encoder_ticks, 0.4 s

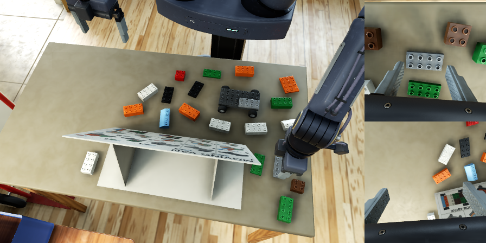R joints 16 18 23 105 -30 64 21, 426 -236 270, 0 0 -100, 0 100 0, 110. L joints 20 55 9 80 -38 46 -74, 542 313 47, 0 0 -100, 100 8 0, 62. Torso joints 528. Base. Camera 853 164 773, -42 -20 -88, -34 94 -5
2229,2257,2313,3241,1703,2777,2291,110,2280,2674,2148,2960,1616,2571,1208,62,528,0,0,2048

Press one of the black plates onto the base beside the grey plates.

2229,2257,2313,3241,1703,2777,2291,110,2283,2705,2138,2951,1608,2547,1213,62,528,0,0,2048
